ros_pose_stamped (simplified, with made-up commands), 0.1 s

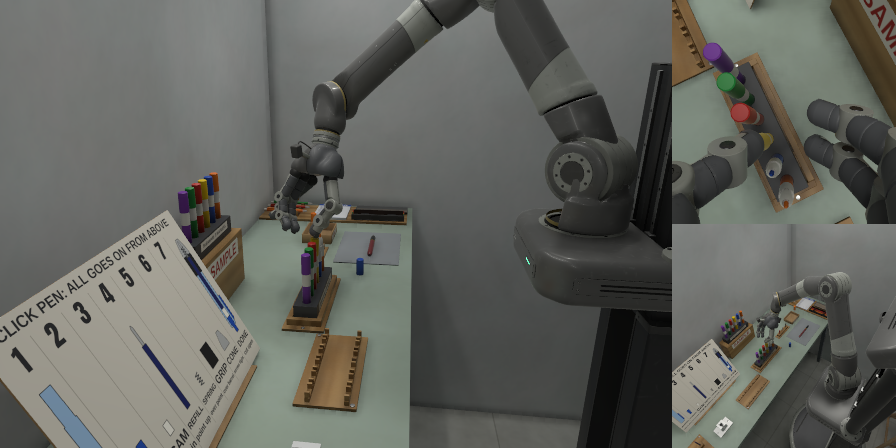R 591 -73 169, 17 41 -90, 88 -47 -4, 32, tips 0 -28 176, 30 26 178, 0 27 178, -30 124 157. Base. Camera 365 950 522, 15 -94 -32, -99 -15 -1
pose: {position: {x: 0.5913, y: -0.0727, z: 0.1691}, orientation: {x: -0.837, y: -0.498, z: -0.183, w: 0.135}}
gripper: {position: 0.0316}
thumb: {thumb_x: 0.0000, thumb_y: -0.0283, thumb_z: 0.1757}
index: {index_x: 0.0303, index_y: 0.0263, index_z: 0.1777}
middle: {middle_x: 0.0000, middle_y: 0.0266, middle_z: 0.1781}
ring: {ring_x: -0.0303, ring_y: 0.1244, ring_z: 0.1569}
base: {forward: 0.0000, left: 0.0000, turn_left: 0.000}

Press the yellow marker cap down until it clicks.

pose: {position: {x: 0.5899, y: -0.0726, z: 0.1525}, orientation: {x: -0.837, y: -0.498, z: -0.183, w: 0.136}}
gripper: {position: 0.0321}
thumb: {thumb_x: 0.0000, thumb_y: -0.0288, thumb_z: 0.1760}
index: {index_x: 0.0303, index_y: 0.0264, index_z: 0.1777}
middle: {middle_x: 0.0000, middle_y: 0.0267, middle_z: 0.1782}
ring: {ring_x: -0.0303, ring_y: 0.1243, ring_z: 0.1569}
